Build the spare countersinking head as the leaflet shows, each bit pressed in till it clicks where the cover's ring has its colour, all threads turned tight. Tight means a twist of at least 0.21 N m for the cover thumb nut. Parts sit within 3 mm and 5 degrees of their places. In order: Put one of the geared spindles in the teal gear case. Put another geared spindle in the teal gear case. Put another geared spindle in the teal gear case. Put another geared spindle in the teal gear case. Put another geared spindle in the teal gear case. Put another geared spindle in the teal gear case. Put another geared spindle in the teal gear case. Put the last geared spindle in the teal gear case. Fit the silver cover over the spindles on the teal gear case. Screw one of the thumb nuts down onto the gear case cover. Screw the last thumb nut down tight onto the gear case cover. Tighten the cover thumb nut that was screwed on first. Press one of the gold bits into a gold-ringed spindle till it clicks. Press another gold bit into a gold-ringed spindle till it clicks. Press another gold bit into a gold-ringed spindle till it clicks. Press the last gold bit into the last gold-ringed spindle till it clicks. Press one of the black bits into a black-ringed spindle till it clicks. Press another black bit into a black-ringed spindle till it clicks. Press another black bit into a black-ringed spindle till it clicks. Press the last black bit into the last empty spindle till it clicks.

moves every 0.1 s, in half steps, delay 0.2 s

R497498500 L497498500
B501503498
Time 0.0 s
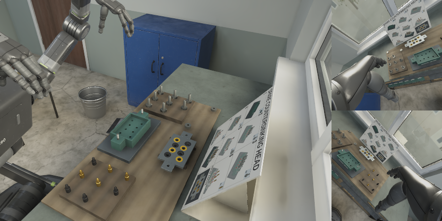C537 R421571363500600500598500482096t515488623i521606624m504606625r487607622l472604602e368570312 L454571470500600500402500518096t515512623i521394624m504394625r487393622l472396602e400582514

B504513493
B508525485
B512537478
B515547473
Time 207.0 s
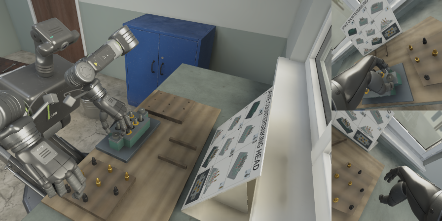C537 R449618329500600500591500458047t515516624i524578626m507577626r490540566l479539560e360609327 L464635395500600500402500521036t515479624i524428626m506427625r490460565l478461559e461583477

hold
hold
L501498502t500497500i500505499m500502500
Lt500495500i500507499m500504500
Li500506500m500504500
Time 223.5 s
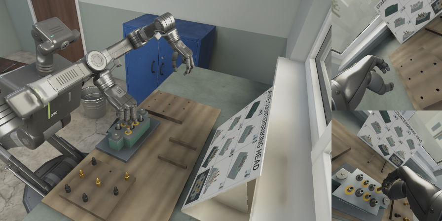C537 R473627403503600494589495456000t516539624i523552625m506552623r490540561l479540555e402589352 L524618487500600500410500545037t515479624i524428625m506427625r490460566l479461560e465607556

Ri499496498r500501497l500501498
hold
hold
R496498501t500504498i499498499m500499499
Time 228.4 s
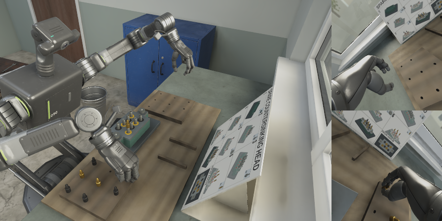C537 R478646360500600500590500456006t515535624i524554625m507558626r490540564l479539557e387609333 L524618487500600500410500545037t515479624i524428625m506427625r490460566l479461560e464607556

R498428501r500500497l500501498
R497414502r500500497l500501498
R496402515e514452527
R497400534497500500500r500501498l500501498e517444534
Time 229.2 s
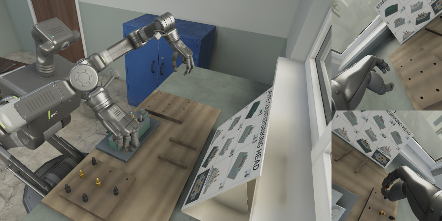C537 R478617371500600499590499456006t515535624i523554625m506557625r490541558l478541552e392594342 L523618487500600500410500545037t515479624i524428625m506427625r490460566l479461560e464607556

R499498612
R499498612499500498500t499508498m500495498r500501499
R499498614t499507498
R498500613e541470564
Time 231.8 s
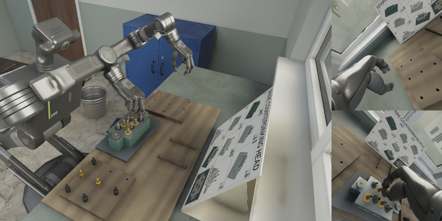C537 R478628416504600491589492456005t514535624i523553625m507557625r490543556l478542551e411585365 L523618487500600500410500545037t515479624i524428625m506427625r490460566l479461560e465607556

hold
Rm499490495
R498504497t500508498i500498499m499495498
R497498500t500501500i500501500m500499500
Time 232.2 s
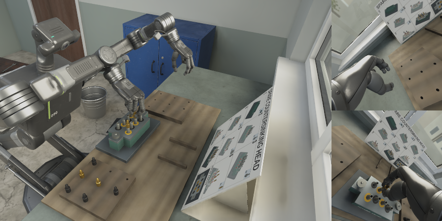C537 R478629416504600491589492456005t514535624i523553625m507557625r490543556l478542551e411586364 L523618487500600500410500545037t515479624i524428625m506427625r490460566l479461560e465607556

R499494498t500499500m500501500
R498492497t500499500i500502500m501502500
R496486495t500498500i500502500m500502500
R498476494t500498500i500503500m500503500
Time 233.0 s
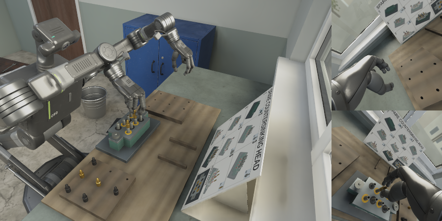C537 R479625415504600491589493456016t514530624i523559625m506562625r490542558l478541552e410584365 L523618487500600500410500545037t515479624i524428625m506427625r490460566l479461560e465607556

Rr500500504l500500503
Rt500504500i500499501m500497500r500500504l501499504
R496498501t500506500i500497501m500495500l501499503
R494498502i500496500m500495500
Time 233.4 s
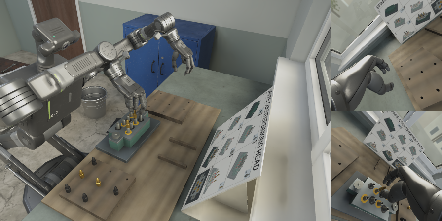C537 R479625415504600491589493456019t515530624i523563625m506564625r490541563l478540557e410584365 L524618487500600500410500545037t515479624i524428625m506427625r490460566l479461560e465607556

Rt500505500i500494500m500495500
Rt500505500i500494500m500495500
Rt500505500i500494500m500495500
R497500500t500505500i500493500m500495500
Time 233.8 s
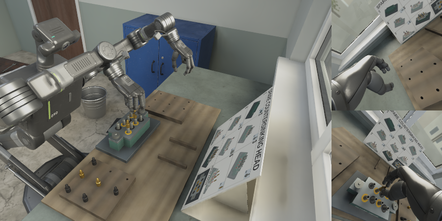C537 R478625416504600491589493456006t515537625i524557626m506557625r490541566l479539559e410584365 L524618487500600500410500545037t515479624i524428625m506427625r490460566l479461560e465607556

R497504500t500502499i500498499m500499499
R497510500t500506497i499497498m500497498r500500499l500500499
R496516498t501510496i499497498m499496497r500500497l500500498
R494518499t501512496m499495498l501500497
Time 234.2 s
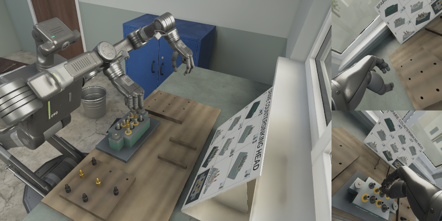C537 R478625416504600491589493456001t515538625i524553626m507555625r490541566l479539559e410585365 L523618487500600500410500545037t515479624i524428625m506427625r490460566l479461560e465607556

R496520501r500500497
R496522501t501509497i499497499r500500497l501501497
Rt501509497
Ri499496498r500500497l500500498
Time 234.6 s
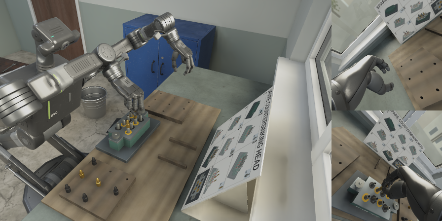C537 R478626416505599491589492456000t515541624i523552625m506555624r490540563l479539556e410585364 L523618487500600500410500545037t515479624i524428625m506427625r490460566l479461560e465607556

R497506500r500501497l500500498
R499500498
Rr500501497l500501498
R497500500
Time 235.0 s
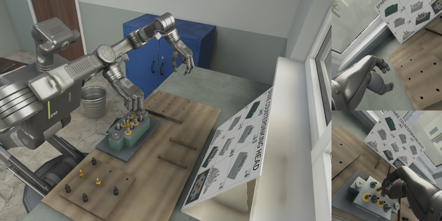C537 R478627416504599491589492456000t516541624i523552625m505554624r490541559l479540554e410585364 L524618487500600500410500545037t515479624i524428625m506427625r490460566l479461560e465607555

hold
Rr500501499l500501499
hold
R496500498t500505498i499498499m500498499
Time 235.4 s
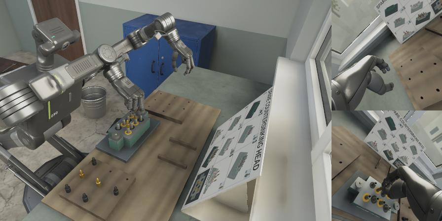C537 R478627416504600491589493456000t516541624i523552625m506554624r490541557l478540552e410585364 L524618487500600500410500545037t515479624i524428625m506427625r490460566l479461560e465607556

Rt500499500i500499500m500499500r500499500l500499501
R497498500i500501500m500501500
R497496500t500498500i500502500m500502500
R496484498t500498500i500503500m500503500
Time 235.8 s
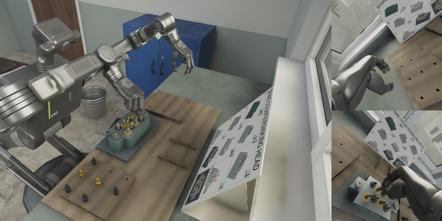C537 R478627416504600491589493456000t516539624i524553625m505554624r490541557l478540552e410585364 L523618487500600500410500545037t515479624i524428625m506427625r490460566l479461560e465607556

R493462493t500497500i500504500m500503500
R479456471t500492500i500510500m500509500r500500503l501500502
R459470436501500502500t499492500r500499504l501500503
R440490407504500502500m501506501l501499503e431512422
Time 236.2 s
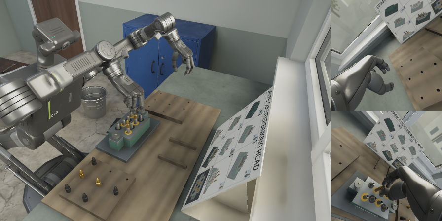C537 R477622414504600491590493456008t516536624i523558625m505559624r490541558l478540553e408584363 L524618487500600500410500545037t515479624i524428625m506427625r490460566l479461560e465607556

R432498396r500499505l501498503
R432500396504500502500r500500504l501498503
R434500399504500502500t500499500l500500502
R434502399504500502500r500500502l500500501
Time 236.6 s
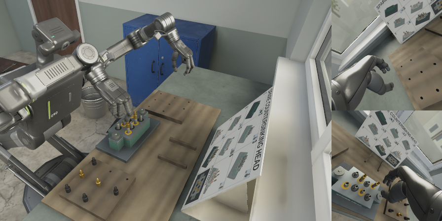C537 R465621395503600493590494456020t515530624i523564625m506565625r490540563l479538557e393587347 L523618486500600500410500545037t515479624i524428625m506427625r490460566l479461560e465607556

R433502398504500502500r500500502l500500501e405544438
R433508398504500502500l500500501e404548446
R434516399504500502500e406556452
R441542412504500502500l500501501e413564459
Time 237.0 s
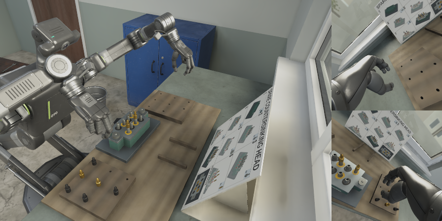C537 R453621375502600496590497456021t515529624i523564625m506565625r490540566l479538558e375596334 L523618487500600500410500545037t515479624i524428625m506427625r490460566l479461560e465607556

R455570431504500502500
R470588455504500502500
R484586477
R494572492501500502500
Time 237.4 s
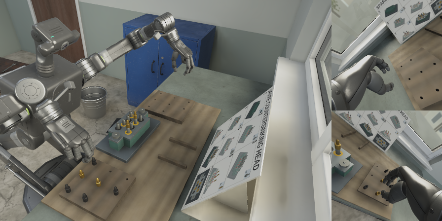C537 R444634361501600499590499456021t515529624i523564625m506565625r490540566l479539559e360609327 L523618487500600500410500545037t515479624i524428625m506427625r490460566l479461560e465607556

R497556500
R498536501
R498518501
hold
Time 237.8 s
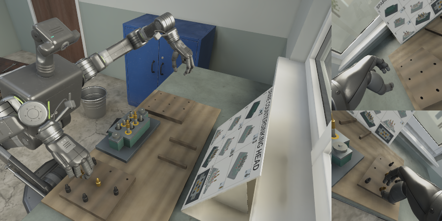C537 R443646360500600500590500456021t515529624i523564625m506565625r490540566l479539559e357615326 L523618487500600500410500545037t515479624i524428625m506427625r490460566l479461560e465607556

R498498501
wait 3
R498498501t500504501i500497501m500495500
R497500502
Rt500504500i500496500m500494500
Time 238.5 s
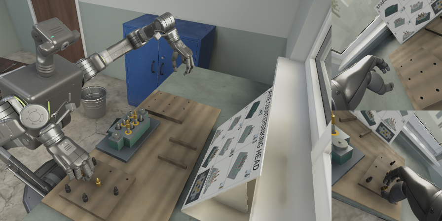C537 R443647360500600500590500456020t515530624i523564625m506564626r490540566l479539559e357615326 L523618487500600500410500545037t515479624i524428625m506427625r490460566l479461560e465607556

Rt500506500i500494500m500494500
Rt500506500i500494500m500494500
Rt500500499i500494500m500494500
Rt500500499i500493499m500500499
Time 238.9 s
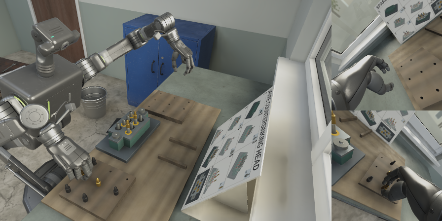C537 R443647360500600500590500456008t515534625i524557626m507557626r490540566l479539559e357615326 L523618487500600500410500545037t515479624i524428625m506427625r490460566l479461560e465607556

Rt500506498i500498499m500497498
Rt500512498i499498499m499496498r500500499l500500499
Rt501515497m499495498r500500497l501500497
R498490501t501512497i499497499m499494498
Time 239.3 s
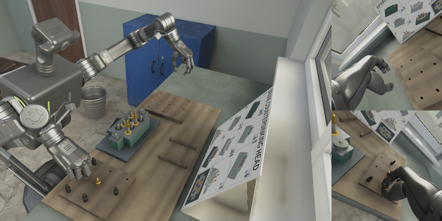C537 R443647360500600500590500456007t515534625i524555626m507556626r490540566l479539559e357615325 L523618487500600500410500545037t515479624i524428625m506427625r490460566l479461560e465607556

R498480501r500500497
R500464500i499495498r500500497l500500498
R498446501m500493497l500500498e507474507
R498426501r500500497l500500498e509466509
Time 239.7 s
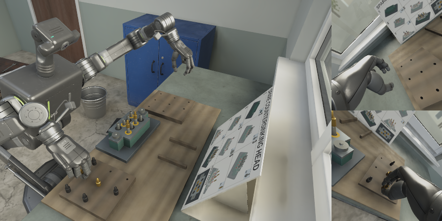C537 R443644360500600500590500456006t515536625i524556626m506557626r490540562l479539556e358614326 L523618487500600500410500545037t515479624i524428625m506427625r490460566l479461560e465607556

R500408503r500500497l500501498e517458513
R506400515497500500500e530448518
R515400534e546442523
R527418562497500500500i499496499r499501498l500501498e565436532
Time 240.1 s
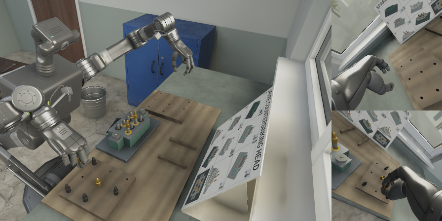C537 R443627361500600500590500456006t515535625i524555625m506557626r491540559l479540553e360606328 L523618487500600500410500545037t515479624i524428625m506427625r490460566l479461560e465607556

R538444583497500500500e575436539
R547470599e582440545
R548488604t500510497r500502499l500501499e584448551
R549496605499500498500e584454555
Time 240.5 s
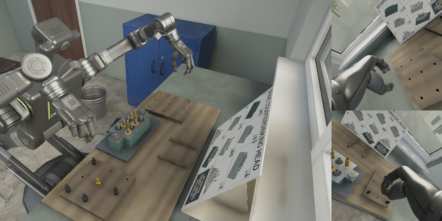C537 R450615376500600498590499456006t515535625i524555626m506557626r490541557l478541552e374594335 L523618487500600500410500545037t515479624i524428625m506427625r490460566l479461560e465607556

R549500605e583456563
R549498605499500498500
R547502602499502498500
R544514594
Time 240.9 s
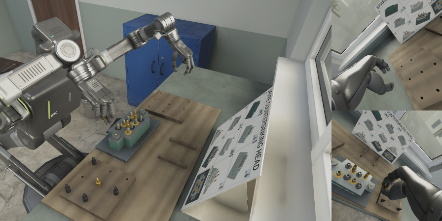C537 R462615399500600496590498456006t515535625i524555626m506557626r490542556l478542551e390585348 L524618487500600500410500545037t515479624i524428625m506427625r490460566l479461560e465607556

R536532580499500498500
R521542549
R507542520499500498500
R498528501
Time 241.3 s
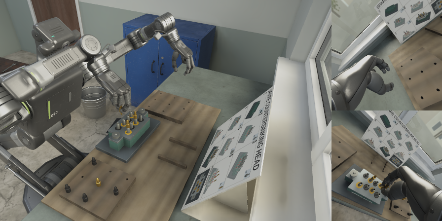C537 R468621413501600495590497456006t515535625i524555626m506557626r490542556l478542551e402582359 L524618487500600500410500544037t515479624i524428625m506427625r490460566l479461560e465607556

R496512498
hold
hold
hold
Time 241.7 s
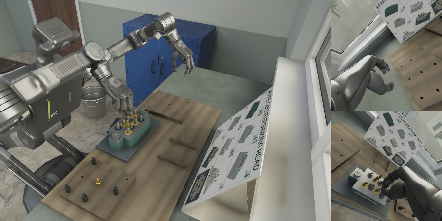C537 R468625413501600495589497455006t515535625i524555626m506557626r490542556l478542551e403583359 L523618487500600500410500545037t515479624i524428625m506427625r490460566l479461560e465607556

hold
R494502499501500494500t499511496i499495498m500492496
R493504500500500490500t500513496i499494498m500491496
R492508499t500514496
R496510498499500496500r500501499
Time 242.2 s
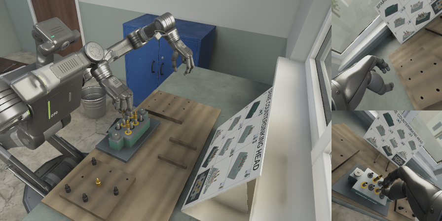C537 R468625413504600495589494455006t515535625i524555625m507556626r490542556l478542551e403584358 L524618487500600500410500545037t515479624i524428625m506427625r490460566l479461560e465607556

R497514500
R497516500
R497516500t500515495
R497514500t501517494i498494497m499490495
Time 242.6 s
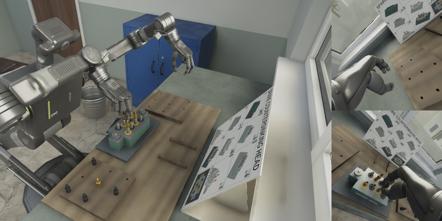C537 R468627413506600495589492455005t515535625i524555626m507557626r490543556l478542551e403584357 L523618487500600500410500545037t515479624i524428625m506427625r490460566l479461560e465607556

R497510500t501518494i498493497m499489495
Rt501519493
Rm499489495
hold
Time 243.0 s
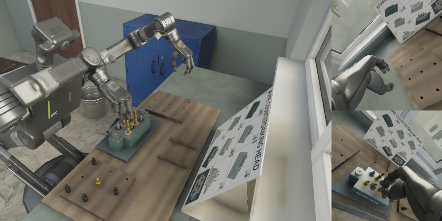C537 R467628413507600495589492455005t515536625i523554625m507556626r490543556l478542551e403585357 L523618487500600500410500545037t515479624i524428625m506427625r490460566l479461560e465607556

hold
R497502500t500510497i499496499m499495498
R499496498t500500501i500499500m500499500
R499494498t500499500i500501500m500501500e495492504
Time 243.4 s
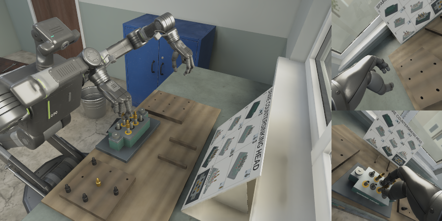C537 R467628413506600495589492455006t515536625i524555625m507557626r490543556l478542551e403585357 L524618487500600500410500545037t515479624i524428625m506427625r490460566l479461560e465607556

R498490497t500499500i500502500m500502500e495492504
R498480497t500499499i500503500m500502500
R499472498t500498499i500503499m500502499
R499478498t500494499i500507500m500506499r500498504l501498502
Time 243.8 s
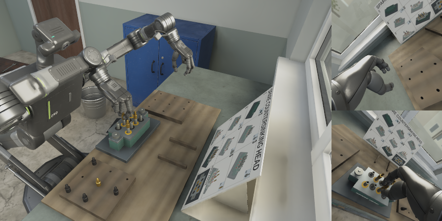C537 R468627413506600495589492455010t515533625i524557626m507559626r490543556l478542551e402584357 L524618487500600500410500545037t515479624i524428625m506427625r490460566l479461560e465607556

Rt500496499r500499503l501498503
Rt500498500m500504500r500498507l501498506
hold
Rr500500504
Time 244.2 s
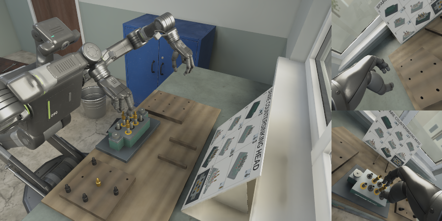C537 R468624413506600495589492455020t515529624i524563626m507564625r490542560l479540554e402583358 L524618487500600500410500545037t515479624i524428625m506427625r490460566l479461560e464607556

Rt500506500i500494500m500495500r500499504l500500503
R496500501
R494500502t500506500i500494500m500494500
Rt500505500i500494500m500494500
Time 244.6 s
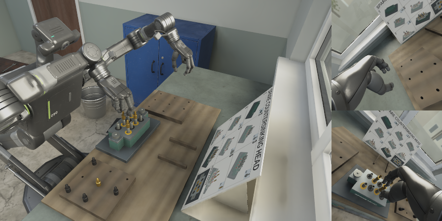C537 R468624413506600495589492455013t515533625i524560626m507561626r490540566l479539559e402583358 L524618487500600500410500545037t515479624i524428625m506427625r490460566l479461560e464607556

Rt500505500i500494500m500494500
R497500500t500505500i500494500m500494500
R497502500t500502500
R497508500t500505498i499498499m499497498r500500499
